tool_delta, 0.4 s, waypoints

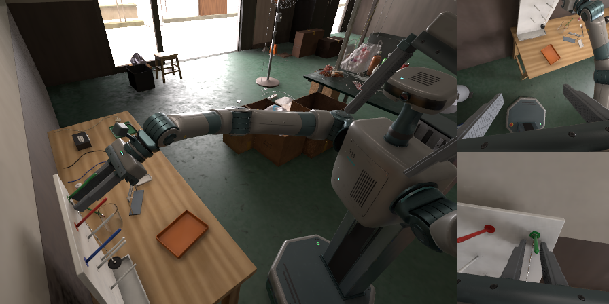R -345 462 375, -71 47 -53, -60 0 80, 30. L 258 212 319, -36 93 12, -40 -27 88, 128. Camera 1659, 2 62 78, 100 -3 0

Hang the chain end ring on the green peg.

R487500442 L500500500500500500500
